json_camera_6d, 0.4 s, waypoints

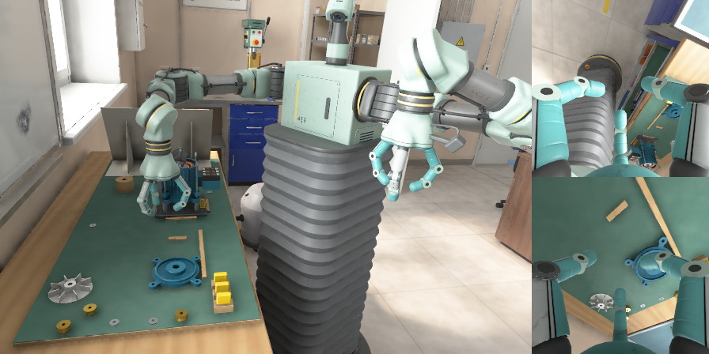R -266 79 956, -5 93 37, 56 33 -76, 61, tips 0 -44 145, 32 18 139, -31 18 138. L 247 23 704, -6 93 36, -47 29 -83, 49, tips 0 39 141, 26 -15 134, -26 -15 133. Base. Camera 576, 6 -93 -36
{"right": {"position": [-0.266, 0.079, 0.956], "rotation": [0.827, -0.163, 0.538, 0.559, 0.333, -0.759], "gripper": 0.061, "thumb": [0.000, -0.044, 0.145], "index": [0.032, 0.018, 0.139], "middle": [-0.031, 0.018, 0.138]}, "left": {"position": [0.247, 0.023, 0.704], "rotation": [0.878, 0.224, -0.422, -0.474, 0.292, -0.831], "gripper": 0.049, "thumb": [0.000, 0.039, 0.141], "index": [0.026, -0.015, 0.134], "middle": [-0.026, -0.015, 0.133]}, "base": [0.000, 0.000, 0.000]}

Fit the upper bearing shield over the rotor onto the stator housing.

{"right": {"position": [-0.219, 0.158, 0.893], "rotation": [0.827, -0.156, 0.541, 0.559, 0.328, -0.761], "gripper": 0.056, "thumb": [0.000, -0.035, 0.137], "index": [0.031, 0.018, 0.136], "middle": [-0.031, 0.018, 0.136]}, "left": {"position": [0.247, 0.023, 0.704], "rotation": [0.878, 0.224, -0.422, -0.474, 0.292, -0.831], "gripper": 0.033, "thumb": [0.000, 0.025, 0.132], "index": [0.021, -0.012, 0.133], "middle": [-0.021, -0.012, 0.133]}, "base": [0.000, 0.000, 0.001]}
